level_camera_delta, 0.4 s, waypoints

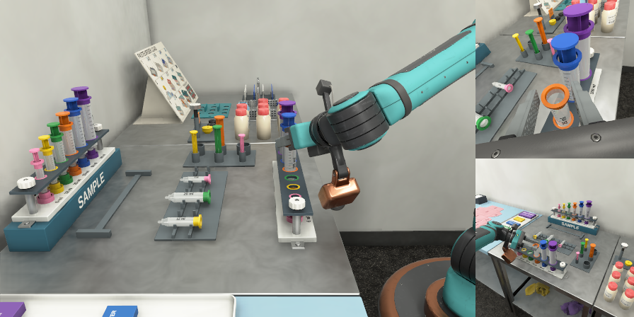R 106 297 866, -41 41 81, 89 0 45, 44. Camera 430, -1 36 93, 100 4 0

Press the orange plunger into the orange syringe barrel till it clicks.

R499466504497503499500
